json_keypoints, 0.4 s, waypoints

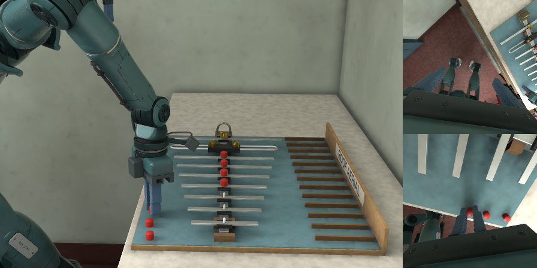R 193 -480 37, 0 0 -100, -22 -98 0, 15. L 352 -10 337, 0 0 -100, 0 -100 0, 110. Base. Camera -374 -1314 564, 60 72 -34, 77 -64 0
{"right": {"points": [193.7, -480.8, 156.6, 197.1, -463.4, 36.6, 189.6, -497.3, 36.5]}, "left": {"points": [352.2, -9.8, 456.6, 352.2, -74.9, 336.6, 352.1, 55.1, 336.5]}, "base": [0.0, 0.0, 0.000]}

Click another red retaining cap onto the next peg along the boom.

{"right": {"points": [237.7, -502.4, 198.7, 239.6, -492.2, 78.7, 235.2, -511.7, 78.7]}, "base": [0.1, -0.1, 0.000]}
